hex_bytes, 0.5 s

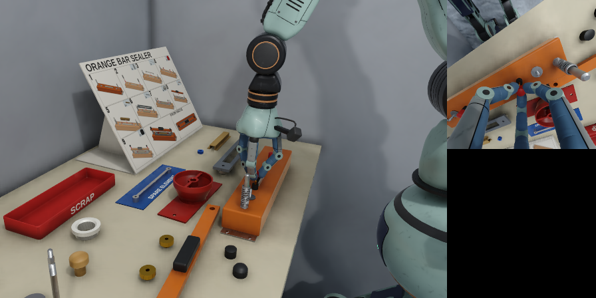R 90 345 711, 1 100 0, -98 1 -19, 8, tips 0 -13 146, 10 5 146, -9 6 145. Base. Camera 437, 3 38 92, 100 -7 0

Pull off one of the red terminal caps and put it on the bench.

931CC385F800800800FFF8007A483887284185C77C843866800800800
